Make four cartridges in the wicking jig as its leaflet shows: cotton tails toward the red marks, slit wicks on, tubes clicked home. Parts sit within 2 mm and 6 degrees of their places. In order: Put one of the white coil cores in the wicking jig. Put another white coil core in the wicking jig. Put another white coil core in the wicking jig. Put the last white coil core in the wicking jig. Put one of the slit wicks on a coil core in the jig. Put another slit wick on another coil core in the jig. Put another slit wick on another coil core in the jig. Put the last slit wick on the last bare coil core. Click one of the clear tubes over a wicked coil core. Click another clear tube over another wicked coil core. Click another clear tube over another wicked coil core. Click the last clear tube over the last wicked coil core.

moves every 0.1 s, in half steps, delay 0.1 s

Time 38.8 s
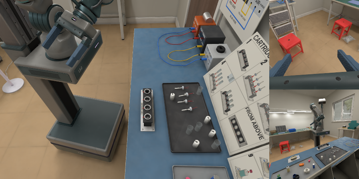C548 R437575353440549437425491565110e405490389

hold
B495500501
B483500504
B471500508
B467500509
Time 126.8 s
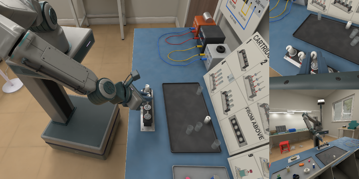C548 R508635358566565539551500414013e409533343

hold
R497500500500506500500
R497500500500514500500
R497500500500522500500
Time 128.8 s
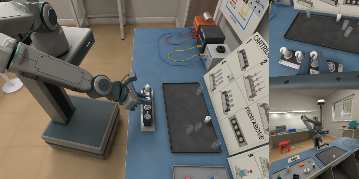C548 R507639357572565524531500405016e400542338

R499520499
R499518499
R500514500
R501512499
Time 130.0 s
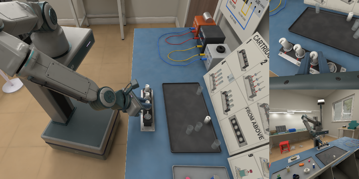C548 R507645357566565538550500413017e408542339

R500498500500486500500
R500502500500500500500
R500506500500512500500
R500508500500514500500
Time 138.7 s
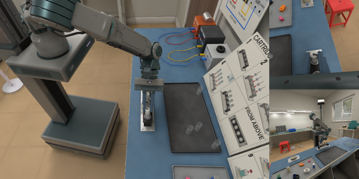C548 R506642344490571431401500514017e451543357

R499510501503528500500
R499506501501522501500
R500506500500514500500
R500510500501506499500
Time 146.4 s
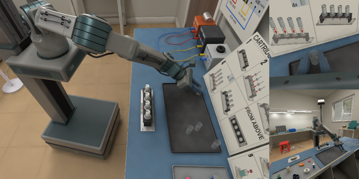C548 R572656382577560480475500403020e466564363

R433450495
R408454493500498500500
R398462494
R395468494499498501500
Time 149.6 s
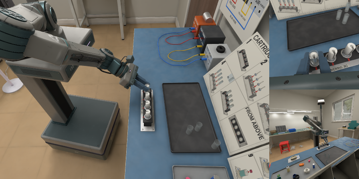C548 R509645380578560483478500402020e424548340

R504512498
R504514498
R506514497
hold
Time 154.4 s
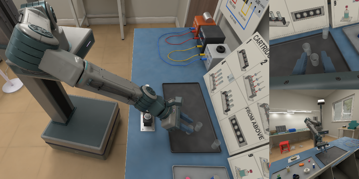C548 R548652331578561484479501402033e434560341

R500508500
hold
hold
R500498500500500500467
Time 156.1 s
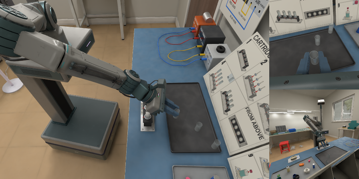C548 R533641345578560485481500402020e424547341

R419464574
R420466573500496500500
R426472570499496501500e462456514
R434480561e469466512
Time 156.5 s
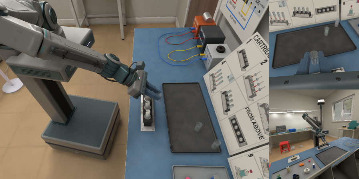C548 R517633360579560487483500401020e413538342

R453494544501498501500e479486505
R472506526e489502497
hold
R497504503
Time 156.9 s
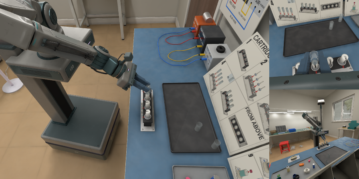C548 R508632368578561488484500401020e409534343

hold
hold
R499504501
R499508501
R499510501
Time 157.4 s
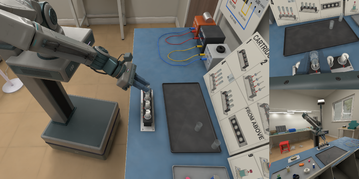C548 R508633368578561488484500401020e408534343

R500508500
R500506500
R500506500
R500510500
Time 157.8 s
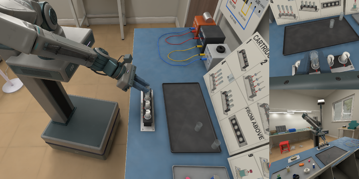C548 R508634368578561488484500401020e409536342

R500514500
R500520500
R501526499
R500530500
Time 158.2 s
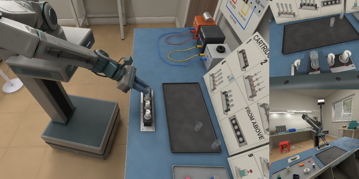C548 R508637368578561488484500401020e410539341

R500528500
R500522500
R501516499
R500512500
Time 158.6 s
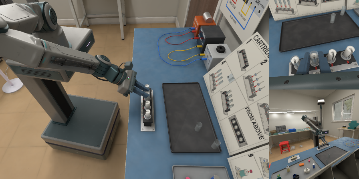C548 R508643368578561488484500401020e411545338

R500510500
R503512500
R504516498
R504518498
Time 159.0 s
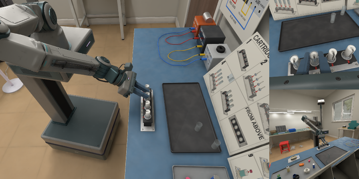C548 R508644368579560488485500401020e411547337

hold
hold
R501510499
R499502499
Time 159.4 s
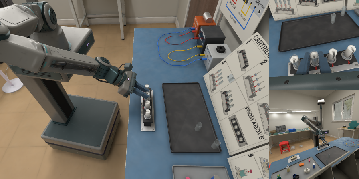C548 R508644368580559488485500401020e411548337

R499498499
R497494500
hold
R500496500
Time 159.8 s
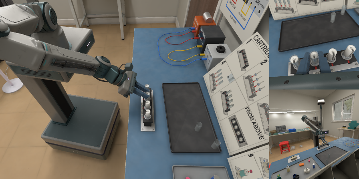C548 R508643368579561488485501401020e411546338

R500498500
hold
hold
hold
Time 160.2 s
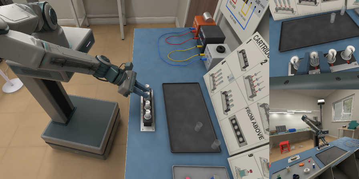C548 R508643368578561488484500401020e411545338

R500504500500498500500
R500508500499496499500
R500506500500496500500
R500502500500498500510
hold
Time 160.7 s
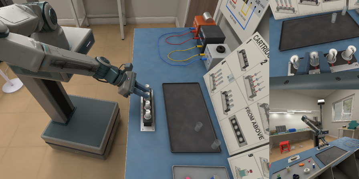C548 R508644368579560489486500401020e410547337

hold
hold
R500498500
R500488500
R504476498
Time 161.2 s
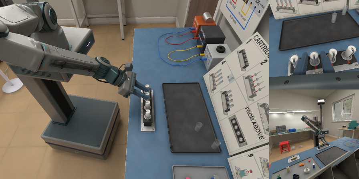C548 R508644368579561489487500401030e410547338

R522466485
R544468470
R567482456
R579496448500502500503
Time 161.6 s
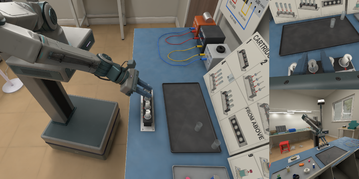C548 R511639366579561489487500401030e411541340

R585506442
R586510441500502497500e555520506
R586510441500502497500e555524506
R585510442501504499500
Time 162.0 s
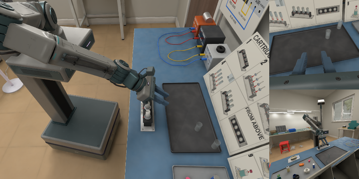C548 R527638355579561489486500401033e421543341

R585512442
R583512444
R574514448499502499500
R562514457
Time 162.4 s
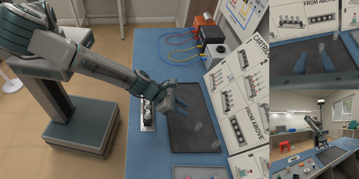C548 R546641342579560488484501401033e433549343

R542514471
R525512482
R508508491
hold
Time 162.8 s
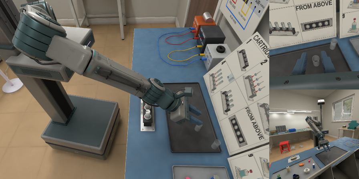C548 R556644335579560487483500401033e440554345

hold
hold
hold
R506516500
R508534500
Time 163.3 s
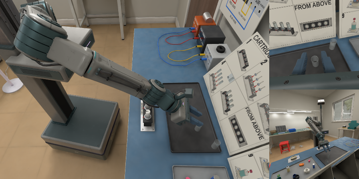C548 R556644335579560487483500401033e440555345

R508546500
R504542498
R501530499
R501518499
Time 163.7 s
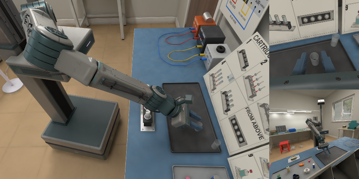C548 R557653335579560487483500401033e442562344

R500508500
hold
hold
R500500500500500500467
hold
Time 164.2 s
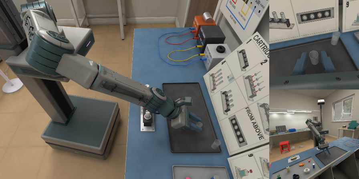C548 R557655335579560487483500401033e442565343

hold
hold
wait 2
R500484500
R494466503
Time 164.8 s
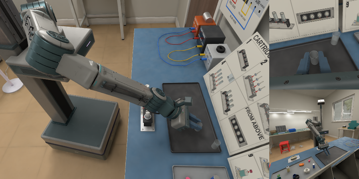C548 R557655335579560487483500401020e442565343

R466450515
R434448529500502500500
R410450536e432432488
R402458542
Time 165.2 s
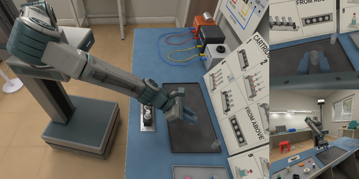C548 R551646337579559486483500402020e436556343

R399462545
R398464544500502500500
R399464542
R399468542
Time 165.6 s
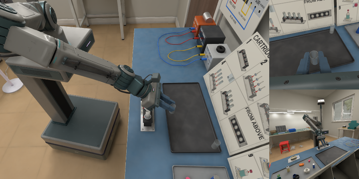C548 R528637347579559485481500402020e420544341

R406474541
R416480536
R440494526
R465504517500502500500
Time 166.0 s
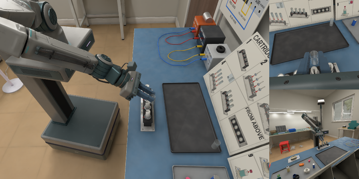C548 R510631355579559485481500402020e405537341

R485508508
hold
hold
hold
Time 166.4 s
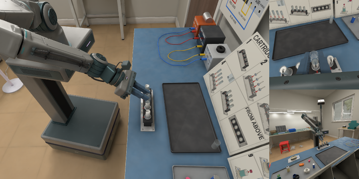C548 R507632357579559484480500402020e402537341

R503504500
R501508499
R501510499
R500508500
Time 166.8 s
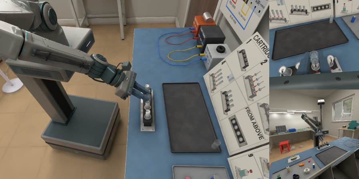C548 R507633357579559484480500402020e402538340

R500506500
R500506500
R500510500e511500503
R500514500e511504500
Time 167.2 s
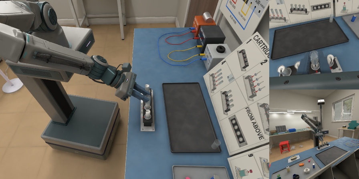C548 R507634357579559484480500402020e402539340

R500520500e507516493
R500526500e505528489
R500530500e504530487
R500530500e501530487
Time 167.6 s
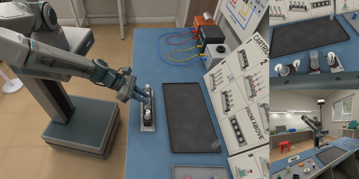C548 R507639357579559484480500402020e404542339

R500522500e503522491
R500516500e503514494
R500510500e503510497
R501512499500500503500e501512496
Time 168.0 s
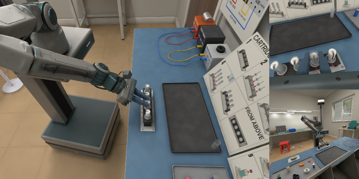C548 R507643357579559484480500402020e405547337

R504514498e504512496
R504516498e508512497
Re506510497
hold
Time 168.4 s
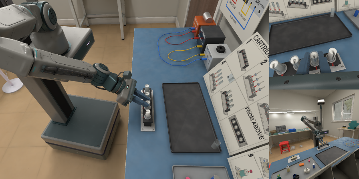C548 R507644357579559484481500402020e405549336

hold
R501510499
R500502500
R500498500
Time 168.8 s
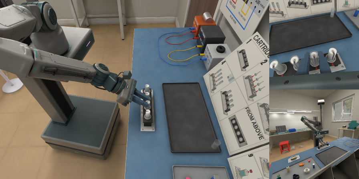C548 R507644357579559484481500402020e404549336

R500494500
hold
hold
R500498500
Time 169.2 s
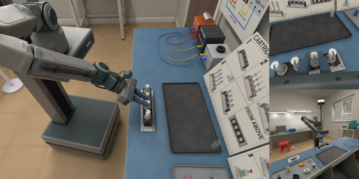C548 R507643357579560484480500402020e405547337

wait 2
R500504500
R500508500
hold
R500502500500500500510
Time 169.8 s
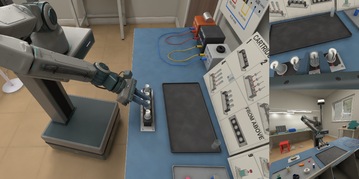C548 R507643357579560484480500402020e405547337

hold
hold
hold
R500498500
R500486500
